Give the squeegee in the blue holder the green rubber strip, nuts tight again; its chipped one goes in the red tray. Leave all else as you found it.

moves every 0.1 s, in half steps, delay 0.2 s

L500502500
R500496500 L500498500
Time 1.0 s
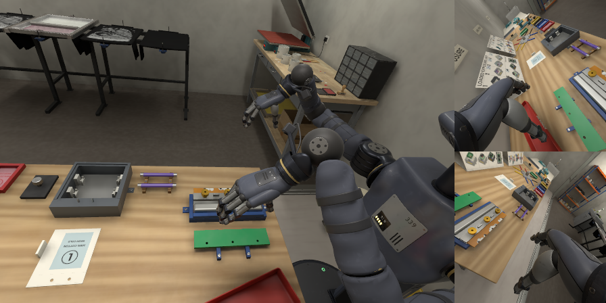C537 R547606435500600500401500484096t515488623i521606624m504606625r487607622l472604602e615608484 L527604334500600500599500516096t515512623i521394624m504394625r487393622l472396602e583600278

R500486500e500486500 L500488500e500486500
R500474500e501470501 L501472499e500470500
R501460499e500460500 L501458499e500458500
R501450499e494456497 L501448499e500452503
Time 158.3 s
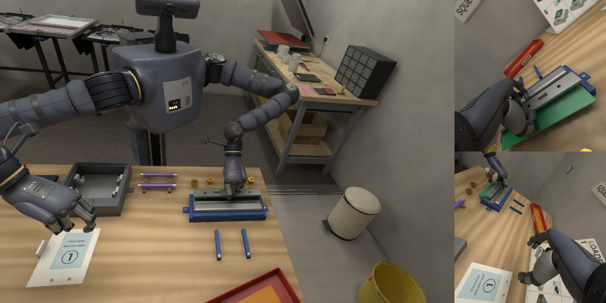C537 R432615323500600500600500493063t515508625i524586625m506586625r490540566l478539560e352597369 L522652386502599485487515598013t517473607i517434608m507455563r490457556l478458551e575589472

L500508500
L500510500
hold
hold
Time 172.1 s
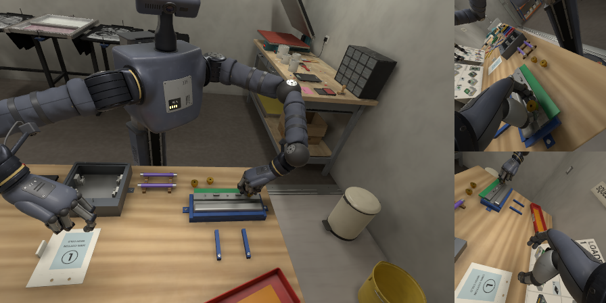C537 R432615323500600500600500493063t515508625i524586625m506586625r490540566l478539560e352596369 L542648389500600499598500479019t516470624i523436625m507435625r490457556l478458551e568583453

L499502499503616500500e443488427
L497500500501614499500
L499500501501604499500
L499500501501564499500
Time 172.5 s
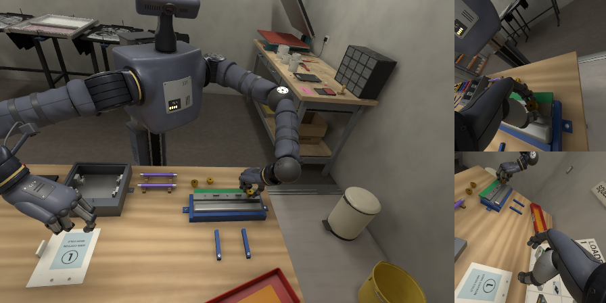C537 R432615323500600500600500493063t515508625i524586625m506586625r490540566l478539560e352596370 L542648388499600499550499413019t516470624i524436625m507435625r490457556l478458551e557581439

L500500500501524499500
hold
Lt498492498i500503499m499505498
L499502501501500499500t499494499i500502500m500504499
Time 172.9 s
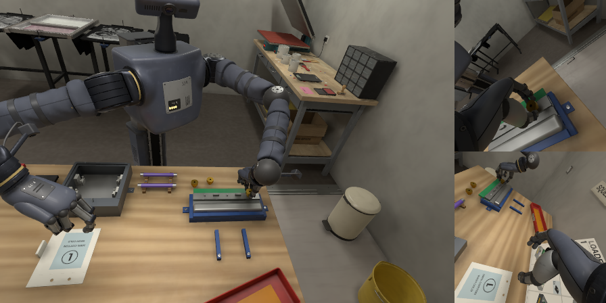C537 R432615323500600500600500493063t515508625i524586625m506586625r490540566l478539560e352596370 L542648388499600499513499401019t515470624i524436625m507435625r490457556l478458551e555580436

Lt500498500i500501500m500501500
L500500503500498500500t500501500i500499500m500499500
L500498503t500502500i500498500m500498500
Re500502500 L500498503500488500500t500503500i500496500m500496500e503494503
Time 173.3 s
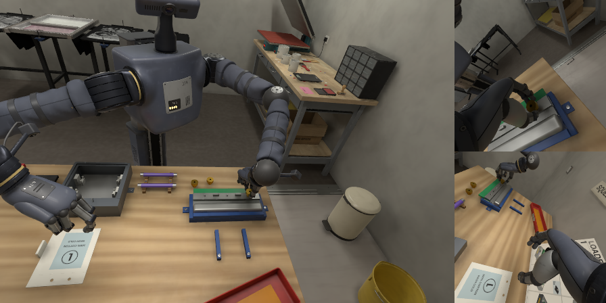C537 R432615323500600500600500493063t515508625i524586625m506586625r490540566l478539560e352596370 L542648388500600500513500401021t515471625i524435625m506434625r490457556l478458551e555580436

L500498503500450500500t500504500i500495500m500495500
L501500501500408500500t500505500i500496500r500502503l500501504e528512532
L501502501500388500500t500503500i500497500r500502507l500501503
L501502501500386500500r500500505l501502506e548510559
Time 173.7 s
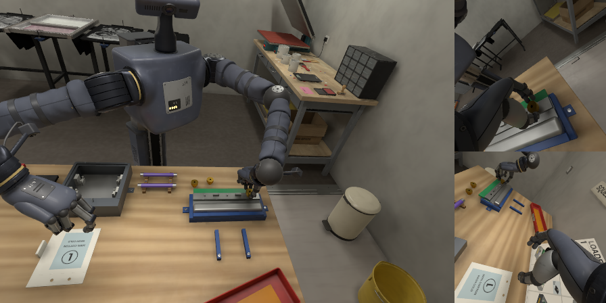C537 R431615323500600500600500493063t515508625i524586625m506586625r490540566l478539560e352596370 L542647389500600500537500407030t515475625i524431625m506430625r490457556l478458551e558581439

L501502501499386501500r500500503l501501504
L500500500499386501500r500500502l500500503e556498592
L499500501499386501500r500500502l500500502
L500500503499386501500r500500502e547482602
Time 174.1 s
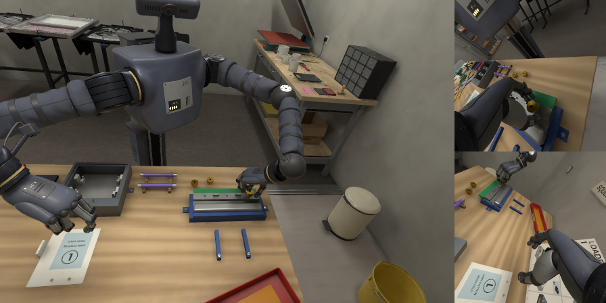C537 R432615323500600500600500493063t515508625i524586625m506586625r490540566l478539560e352597369 L542647389501600500594499465034t515477625i524429625m506428625r490459562l479461557e568583454

L501500501499384501500r500500502
L501500501499388501500l500500501e525458581
L499502501497404500500r500501501
L499500499499420499500r500501501
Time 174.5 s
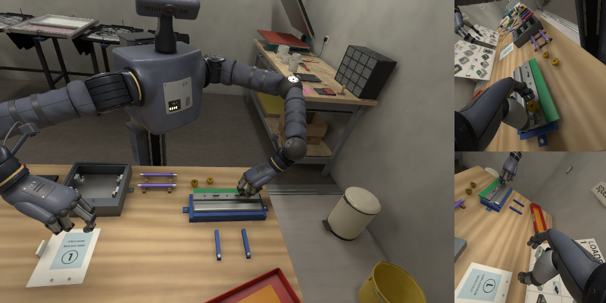C537 R432615323500600500600500493063t515508625i524586625m506586625r490540566l478539560e352597369 L542648389500600501589500546034t515478625i524429625m506428625r490459565l479461559e576577473

L499500499500430500500
L500500500499448501500e486424492
L497502500499466501500
L497502500500476500500
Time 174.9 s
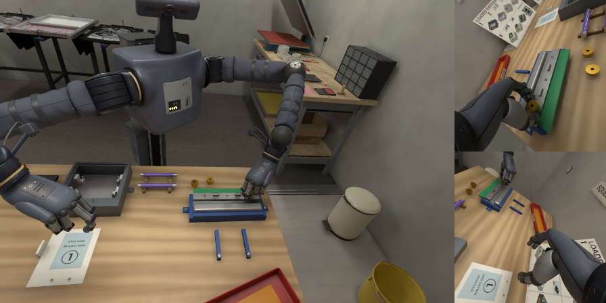C537 R432615323500600500600500493063t515508625i524586625m506586625r490540566l478539560e352597369 L542647389501600500554499584034t515478625i524429625m506428625r490460566l478461560e576567477

L500502500500478500500e468434464
L501500499500478500500e458424457
L501500501501478499500e465444467
L500502503500478500500e484478485
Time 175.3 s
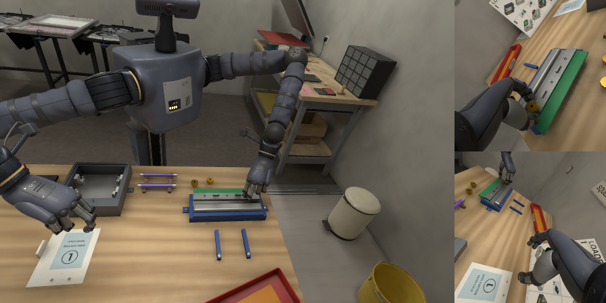C537 R432615323500600500600500493063t515508625i524586625m506586625r490540566l478539560e352596370 L542647389500600500535500594034t515478625i524429625m506428625r490460566l478461560e571553472

L497502503501478501500
L501502501500476500500
L503502500500476500500
L503502500500458500500
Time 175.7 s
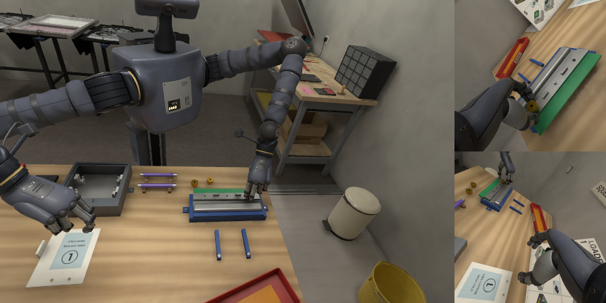C537 R432615323500600500600500493063t515508625i524586625m506586625r490540566l478539560e352596369 L541647389500600500518500598034t515478625i524429625m506428625r490460566l478461560e570550471

L499502499500432500500e523562511
L501500499500408500500
L501498499499394499500e493536449
L499502499500388500500
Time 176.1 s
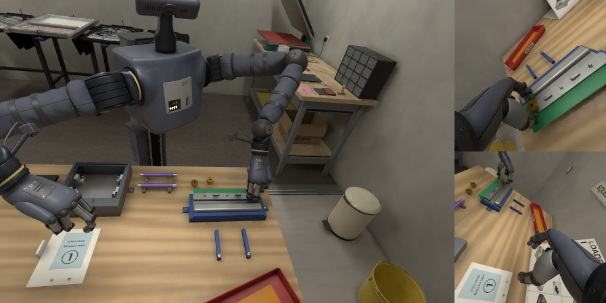C537 R432615323500600500600500493063t515508625i524586625m506586625r490540566l478539560e352596369 L542648389500600500479500598034t515478625i524429625m506428625r490460566l478461560e574561473

L497502497500386500500e465520406
L499502499501386499500
L500502500501386499500e455526411
L500504503503384500500
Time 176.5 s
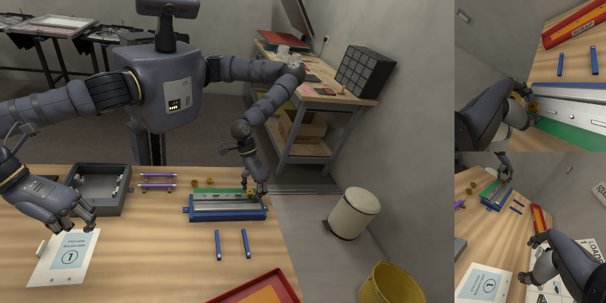C537 R432615323500600500600500493063t515508625i524586625m506586625r490540566l478539560e352596370 L542647388499600499415500552034t515478625i524429625m506428625r490460566l478461560e568567456

L499504501501384501500e457536432
Re501506499 L497504503501386501500
L499502501503386500500e459514450
L499502501503400500500e462492459
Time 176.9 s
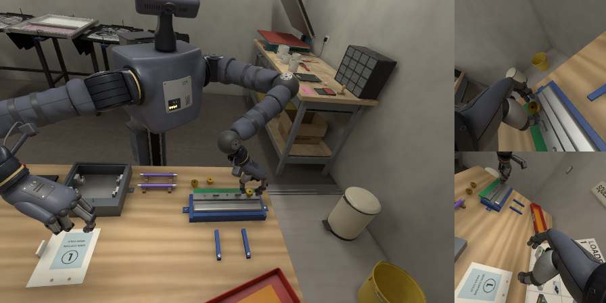C537 R432615323500600500600500493063t515508625i524586625m506586625r490540566l478539560e352596370 L542647389500600499404499471034t515478625i524429625m506428625r490460566l478461560e560574442

L499500499500442500500e482502481
L500500500e504536501
Re500502500 L501502501500498500500e512552511
Lt500495500i500504500m500505500e509548511
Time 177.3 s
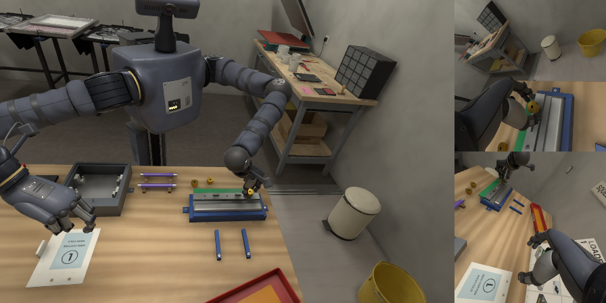C537 R431615323500600500600500493063t515508625i524586625m506586625r490540566l478539560e352597369 L541647389500600500435500424034t515478625i524429625m506428625r490460566l478461560e556577438

Lt500488500i500512500m500512500
L500504500500502500500t500495499i500502500m500502499
Lt501492497i499501499m500501498r500499498l501500498e498492496
Re501506499 L500504503500508500500t501488496i499501499m500502498r500500497
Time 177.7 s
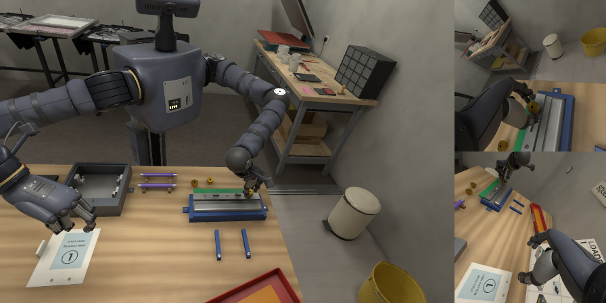C537 R432615323500600500600500493063t515508625i524586625m506586625r490540566l478539560e352596370 L542647389500600500435500424022t515473625i524436626m506436626r490460566l478461560e557583439

L501502501500546500500t501487497i499503499m500504499r500500497l501500497
L501502501500588500500t500488497i499505499m500505499r500500497
L500502503499610499500t500488497i499506499m500506498r500500497l500500498
L501500501500614500500r500500497l500500498e537462548
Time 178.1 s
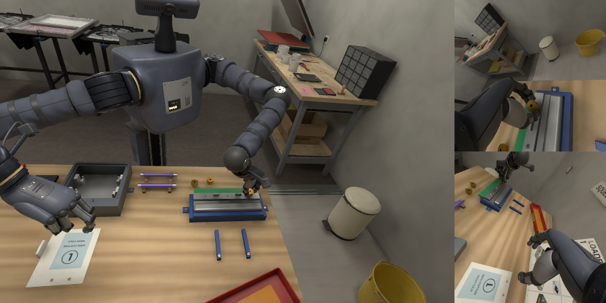C537 R432615323501600500600500493063t515508625i524586625m506586625r490540566l478539560e352597369 L542648388500600500425500433020t516470624i523434625m506434624r490460563l479461557e558580439

L503502500500614500500r500500497l500500498
L503502500500614500500l500499498e543458574
L501502501499614501500r500499497l500499498
L501502501500614500500e542474592
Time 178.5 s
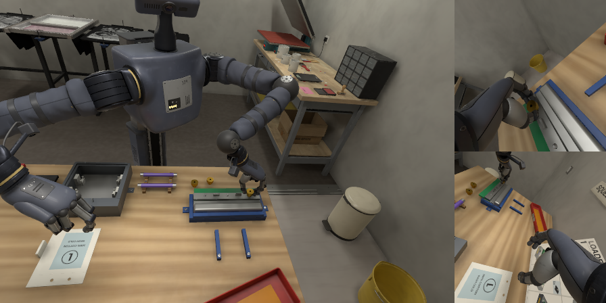C537 R432615323500600500600500493063t515508625i524586625m506586625r490540566l478539560e352596370 L542648389500600500400500509020t516470624i523436625m506435624r490460560l479460555e565573449

L503502500500616500500l500499498
L503502500499614501500t499487496r499499499e526476586
L501502501499602501500
L500502500499592501500
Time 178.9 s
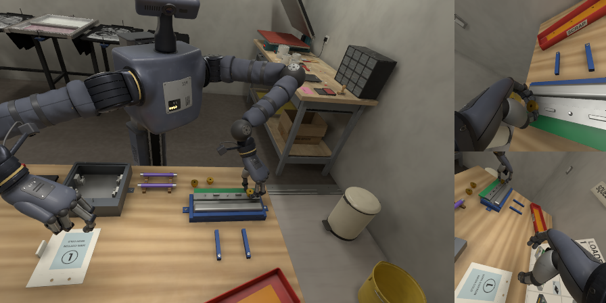C537 R432615323500600500600500493063t515508625i524586625m506586625r490540566l478539560e353597369 L542648389500600501448499586020t516470624i523436625m506435624r490459557l478459552e574566471

L501502499499580501500i500505498r500499499e489448509
L501502499499560501500
L501500499500544500500e480452478
L501500496500536500500e493484490
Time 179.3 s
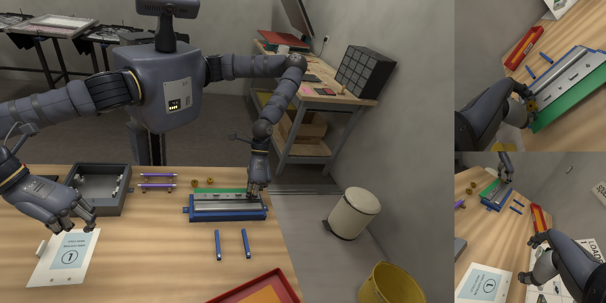C537 R432615323500600500600500493063t515508625i524586625m506586625r490540566l478539560e353597369 L542648389500600500509500600019t515470624i523436625m506434624r490458556l478459551e573556474

L501500496499536501500
L501500499499536501500
L501500499500540500500
L501502499500554500500
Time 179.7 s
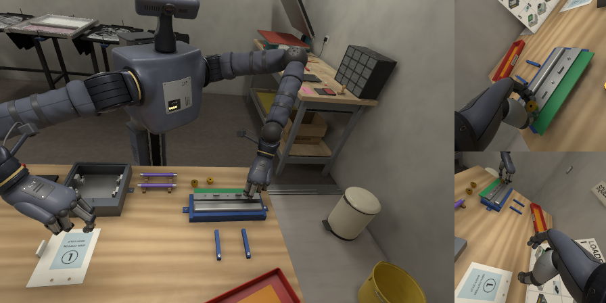C537 R431615323500600500600500493063t515508625i524586625m506586625r490540566l478539560e353597369 L542648389500600500533500595020t515470624i524436624m507435624r490458556l478459551e573556474

L500500497500566500500
L500500500500574500500
L499502499500588500500e492556456
L499500499500604500500
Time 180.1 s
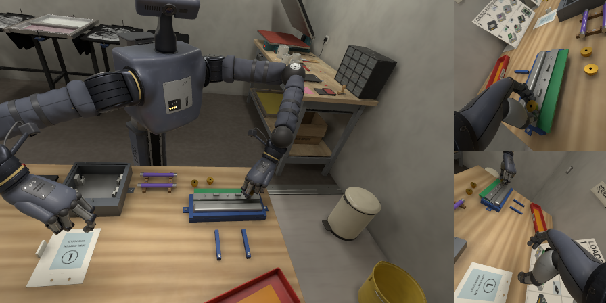C537 R432615323500600500600500493063t515508625i524586625m506586625r490540566l478539560e352597369 L542648389500600500570500572020t515470624i524436624m507435624r490458556l478459551e577576476

L499500499500614500500e469532408
L499500499501616501500
L497500500501616501500e450508398
L497500500501616499500
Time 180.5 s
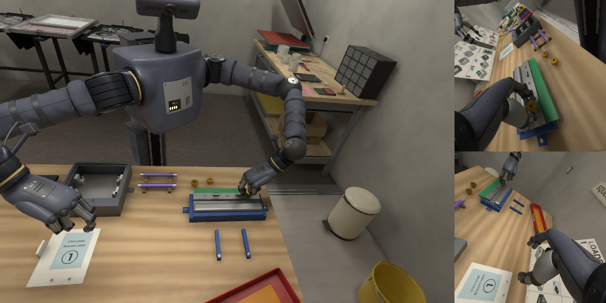C537 R432615323500600500600500493063t515508625i524586625m506586625r490540566l478539560e352597369 L542648389500600499600500505020t516470624i524436624m507435624r490458556l478459551e571583460

L499500501500618497500e444496411
L499500501501616499500
L499500501503616497500e450486439
L499500501503612497500
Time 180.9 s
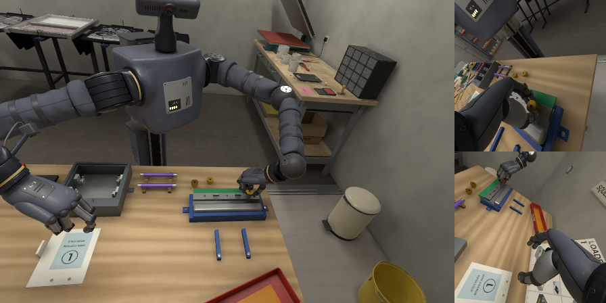C537 R432615323500600500600500493063t515508625i524586625m506586625r490540566l478539560e352597369 L542648388499600498570499429020t516470624i524436624m507435624r490458556l478459551e560583443

L497500503503574497500
L499500504501530499500
L500500503
hold
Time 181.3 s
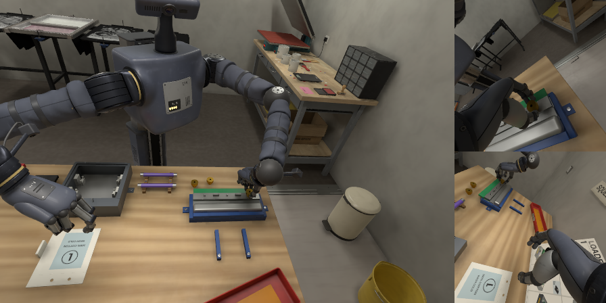C537 R432615323500600500600500493063t515508625i524586625m506586625r490540566l478539560e353597369 L542648388499600499515499401020t516470624i524436624m507435624r490458556l478459551e555581437

Lt500490498i499503500m499504499r500499500
Lt500496499i500501500m500502500
Lt500501500i500499500m500499500r500501500
L500498503t500502500i500498500m501498500r500501500
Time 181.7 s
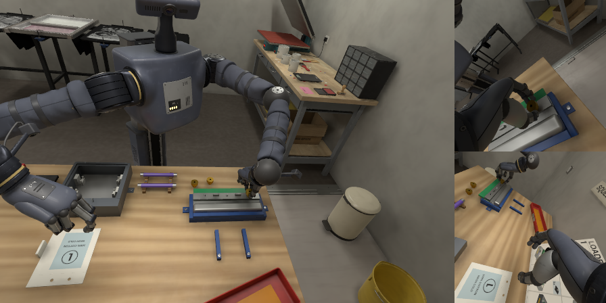C537 R432615323500600500600500493063t515508625i524586625m506586625r490540566l478539560e353597369 L542648388500600500514500401020t516470624i524435625m506434625r490457556l478459551e555581437

L500498503500494500500t500503500i500497500m500497500
L500498500500456500500t500503500i500497500m500496500e509500508
L500500500500414500500m500498500
L501500501500392500500t500503500m500499500r500500502l500501501
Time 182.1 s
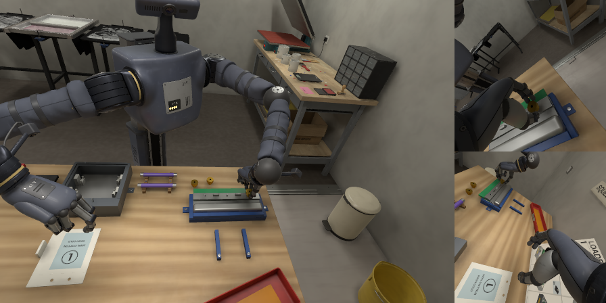C537 R432615323500600500600500493063t515508625i524586625m506586625r490540566l478539560e352597369 L542647389500600500519500402026t516474624i524433625m507432625r490458556l478459551e556581437

L503502503500386500500i500498500m500499500r500500504e548512559
L503502503500386500500t499502500i500498500r500501503l501502505
L501500501499386501500i500498500m500499500r500501506l501501504e556502589
Re499498501 L499500501499386501500m500499500
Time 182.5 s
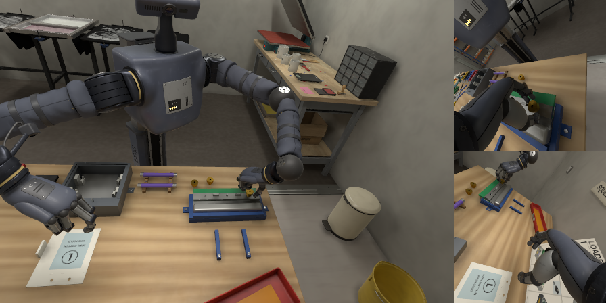C537 R432615323500600500600500493063t515508625i524586625m506586625r490540566l478539560e352597369 L542647389501600500582499443031t516477624i524431625m507430625r490458559l478460552e562583445

L501500501499384501500t500501500r500501505l500500502
L501500501499386501500r500500502e540478598
L500502503499388501500r500500502l500500502
L500500500497402500500e516452562
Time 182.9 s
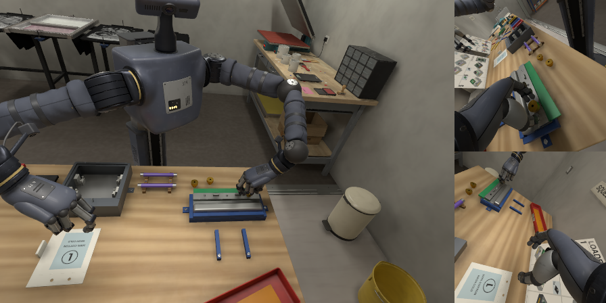C537 R432615323500600500600500493063t515508625i524586625m506586625r490540566l478539560e352597369 L542647389500600501594499533033t515478624i524429625m507429625r490460565l478461557e575581469

L499500499497418500500l500500502
L497500500500426500500e492412509
L497502500500440500500
L500500500500456500500
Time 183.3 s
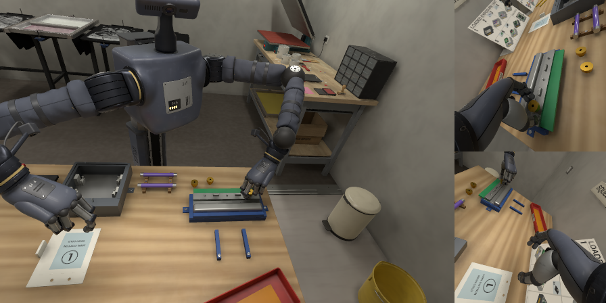C537 R432615323500600500600500493063t515508625i524586625m506586625r490540566l478539560e352597369 L542647389500600500555500583034t515478624i524429625m507429625r490460566l478461559e576568477

L500502500500466500500l501500500
L501500501500468500500e471434470
L499500501500468500500e477454478
L497502500499468501500
